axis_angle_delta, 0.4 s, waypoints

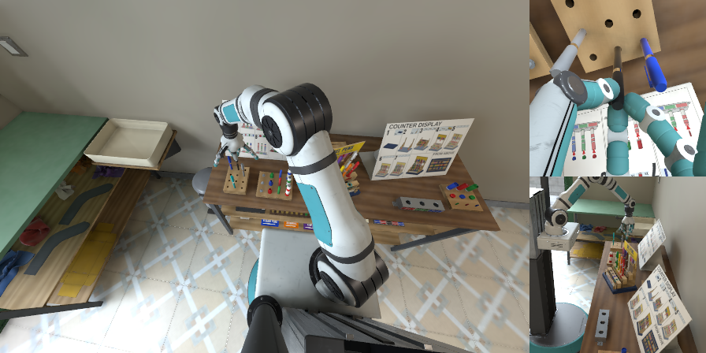R 521 388 150, 0 0 -100, 95 31 0, 7, tips 0 -12 146, 97 -31 141, 7 9 146, -7 9 146, -96 -31 142. Base. Camera 10 196 843, 51 5 -86, 10 -99 0

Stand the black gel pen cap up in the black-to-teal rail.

position: -0.4 -1.7 3.7; rotation: -0.03 0.01 1.00 0.5; gripper: 0.0; thumb: 0.0 0.9 -0.5; index: -0.8 0.2 0.4; middle: -0.6 -0.7 -0.5; ring: 0.5 -0.7 -0.5; little: 0.2 0.1 0.1
